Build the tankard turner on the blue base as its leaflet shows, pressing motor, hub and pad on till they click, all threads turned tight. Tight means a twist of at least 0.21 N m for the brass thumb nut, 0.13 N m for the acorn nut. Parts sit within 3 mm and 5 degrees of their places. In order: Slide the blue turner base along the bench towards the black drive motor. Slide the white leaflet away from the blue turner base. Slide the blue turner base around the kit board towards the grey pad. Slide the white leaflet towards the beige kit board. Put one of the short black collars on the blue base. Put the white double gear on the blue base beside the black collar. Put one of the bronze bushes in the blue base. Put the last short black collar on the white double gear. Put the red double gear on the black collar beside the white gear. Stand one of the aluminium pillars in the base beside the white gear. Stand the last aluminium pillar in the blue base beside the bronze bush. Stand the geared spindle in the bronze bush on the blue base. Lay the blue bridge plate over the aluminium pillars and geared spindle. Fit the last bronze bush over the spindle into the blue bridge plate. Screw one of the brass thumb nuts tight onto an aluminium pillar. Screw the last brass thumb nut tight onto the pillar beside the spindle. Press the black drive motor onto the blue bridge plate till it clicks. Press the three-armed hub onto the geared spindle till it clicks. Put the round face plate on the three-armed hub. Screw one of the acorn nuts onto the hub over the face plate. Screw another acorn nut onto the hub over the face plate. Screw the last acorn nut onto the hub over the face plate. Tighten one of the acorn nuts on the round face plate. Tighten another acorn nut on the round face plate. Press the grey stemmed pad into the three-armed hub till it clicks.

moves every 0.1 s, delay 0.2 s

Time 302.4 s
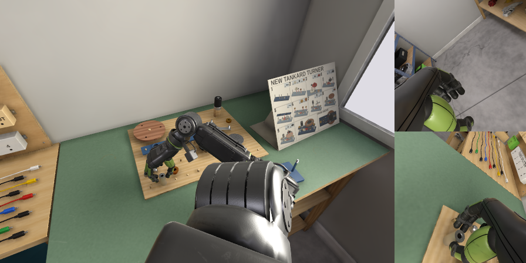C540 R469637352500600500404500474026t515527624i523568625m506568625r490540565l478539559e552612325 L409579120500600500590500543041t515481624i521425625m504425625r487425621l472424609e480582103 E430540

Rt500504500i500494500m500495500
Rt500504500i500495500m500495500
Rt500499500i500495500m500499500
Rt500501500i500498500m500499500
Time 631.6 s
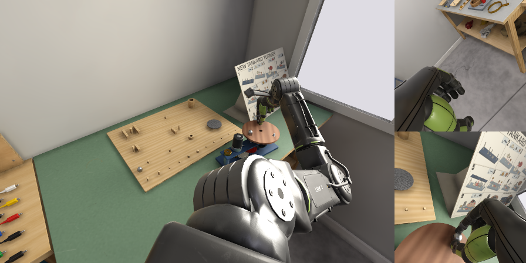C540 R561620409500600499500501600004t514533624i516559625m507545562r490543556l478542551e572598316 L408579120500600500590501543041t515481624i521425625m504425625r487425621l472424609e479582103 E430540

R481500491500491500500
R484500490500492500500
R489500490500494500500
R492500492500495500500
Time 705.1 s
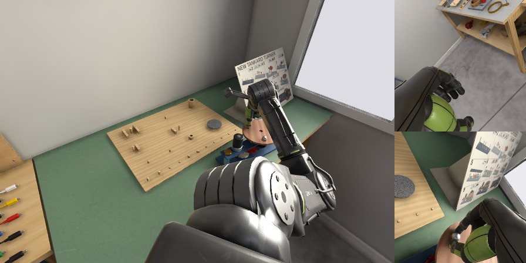C540 R551620402501600500531500595006t518532624i515561626m507545563r490543556l478542551e567605316 L409579120500600500590501543041t515481624i521425625m504425625r487425621l472424609e479582103 E430540

R499499501500499500500t499492500i500509499m500498503r500498504l501499504
R499497500t498495500m500497505l501499503
R499494500i500504500m499500506r500498507l501498506
R499491500m499500506r500499505l500499502
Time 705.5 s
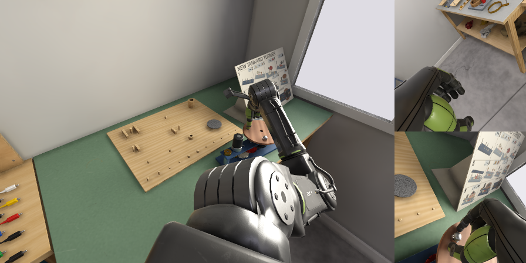C540 R551619402500600500529500596016t517525624i515569625m507543565r490541559l478541553e567605315 L409579120500600500590501543041t515481624i521425625m504425625r487425621l472424609e479582103 E430540

R499488500t499500500i500499500m500500506r500500503l501498503
R499486500m500500505r500500502l501499503
R499488501m500500502r500500502
R499492501m500500502
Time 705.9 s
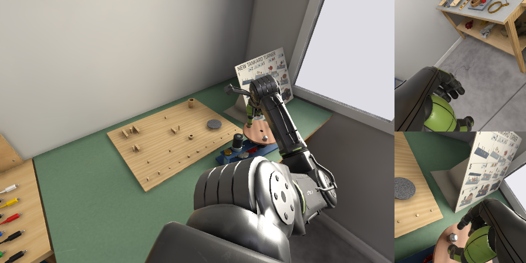C540 R551615402500600500529500596017t516525624i515569625m506543572r490541563l479539557e568603317 L409579120500600500590501543041t515481624i521425625m504425625r487425621l472424609e479582103 E430540

R499496500m500500502r500500502l500500501
R499498500
Rl500501501
hold
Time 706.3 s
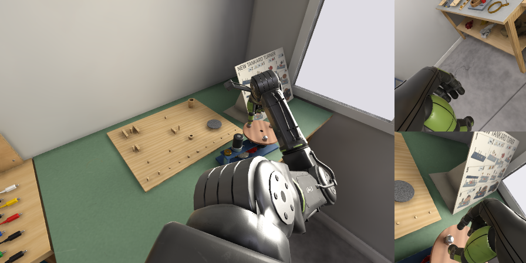C540 R551613402500600500529500596017t515525624i515569625m506543574r490540566l479538559e568602318 L409579120500600500590501543041t515481624i521425625m504425625r487425621l472424609e479582103 E430540

R500500500500499500500t500499500i500501500
R507499500500495500500t500504500i500497500m500500499r500500499l500500499
R516499500500490500500t500501500i500498500m500501500r499500500l500499500
R526499500500484500500t500503500i500497500m500500499r500500499l500500499
R532499500500480500500t500499500i500501500m500500501r500500501l500500501
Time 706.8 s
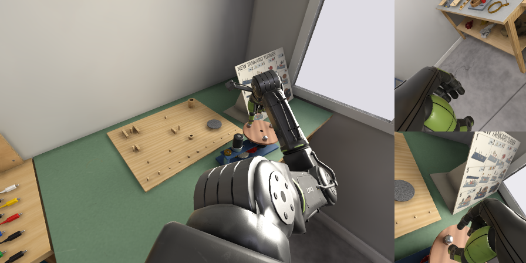C541 R554613402500600500524500597015t515526624i515569625m506543574r490540566l479539559e569602317 L409579120500600500590500543041t515481624i521425625m504425625r487425621l472424609e479582103 E430540

R534499500500479500500t500503499i500497499m500500499r500500499l501500500
R532499500501479500500t500499500i499500500m500500501r500500501l500500501
R525499500501483500500
R518500500500488500500i500501501
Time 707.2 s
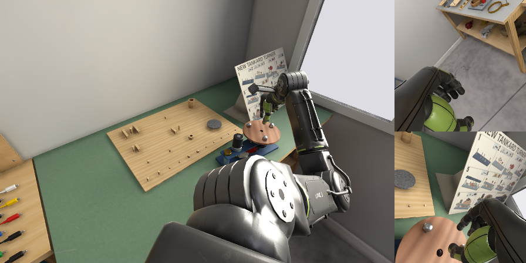C540 R567613402500600499495501600013t516528624i515567625m507543574r490540566l479539559e573599313 L409579120499600500590501543041t515481624i521425625m504425625r487425621l472424609e479582103 E430540

R508499500
R502499500
hold
hold
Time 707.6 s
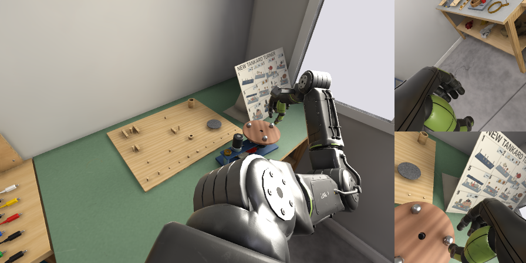C540 R574613402499600500481500598014t515526624i515568626m507543575r490540566l478539560e575597313 L408579120500600500590501543041t515481624i521425625m504425625r487425621l472424609e479582103 E430540

R498505500500501499500t500502500i500496499m500500499r500500499
R498511500500502499500t500506499i501492498m500500497r500500497l501500497
R498513500t500501500i500497499m499500500r500500499l501500500
R498511500501502500500i499502501m500500501r500500501
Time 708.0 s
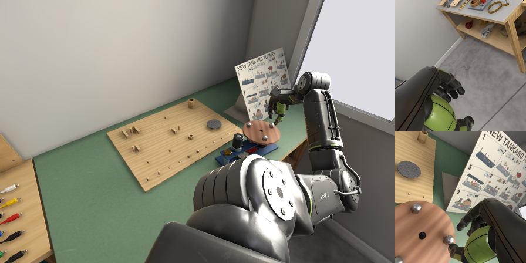C540 R574615402500600500482500598011t516528624i516564625m507543573r490540565l478539559e574598312 L408579120500600500590501543041t515481624i521425625m504425625r487425621l472424609e479582103 E430540

R498509500i499505501
R499506500
R500503500i500501500
hold
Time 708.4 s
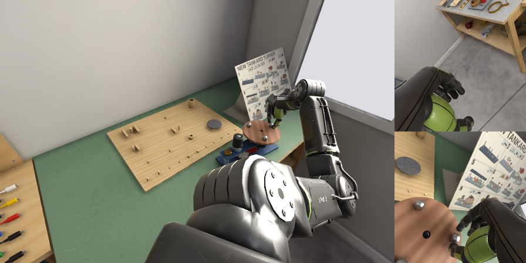C540 R574619402500600501484499599012t515528624i515567625m507543574r490540566l479539560e573601311 L408579120500600500590501543041t515481624i521425625m504425625r487425621l472424609e479582103 E430540

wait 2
Rt500504500i500495500
hold
Ri500495500
Rt500498500i501495500
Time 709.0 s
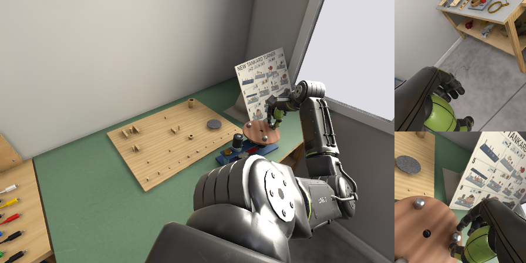C540 R574620402500600501484500599010t515529624i515565626m507543574r490540566l479539560e573601311 L408579120500600500590501543041t515481624i521425625m504425625r487425621l472424609e479582103 E430540

Ri501495500
Ri501495500
Rt500504499i500496498r500500499
Rt500511498i501491496m500500497r500500497l500500498
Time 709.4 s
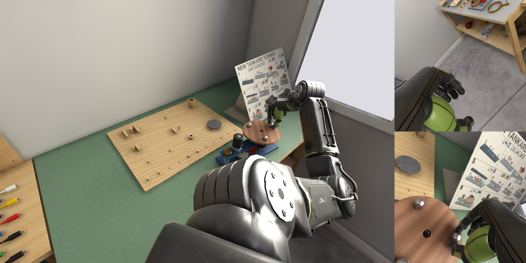C540 R574620402500600501484499599008t515528624i516559626m507543574r490540566l479539560e573601311 L408579120500600500590501543041t515481624i521425625m504425625r487425621l472424609e479582103 E430540

Rt501517496i502486494l500500497
Rt501516495i502485494m500500497r500500497
Rt501516495i503485494m500500497r500500497l501500497
Rm500500497r500500497
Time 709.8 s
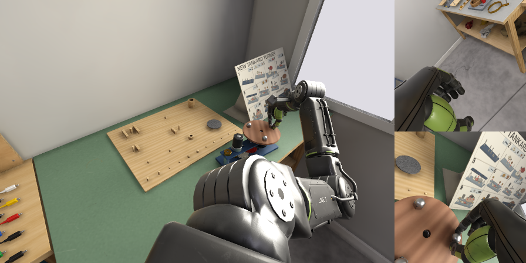C540 R574620402500600500484500599005t515531624i516558625m507543572r490540563l479539557e573601311 L408579120500600500590501543041t515481624i521425625m504425625r487425621l472424609e479582103 E430540

Ri503484494m500500497r500500497l501501498
Rm500500497r500500497l500500498
hold
Rm500500497r500501497l500500498
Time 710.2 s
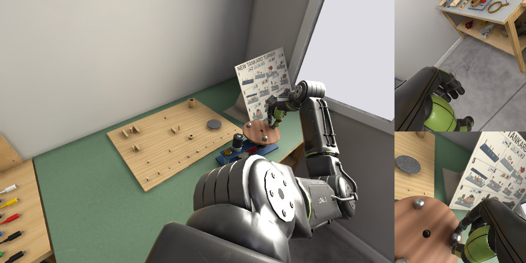C540 R574620402500600501484500599005t515531624i517558625m507544567r490540559l479539554e573601311 L408579120500600500590501543041t515481624i521425625m504425625r487425621l472424609e479582103 E430540

hold
R498499500500503500500t502524491i504476489m500500497l500501499
R499499500500510500500t504532486i506468483m500501498r499501499l500501499
R499499500500516500500t504533485i506468482e500502497
R499499500500517500500t505534485m500501499r500501499l500501499
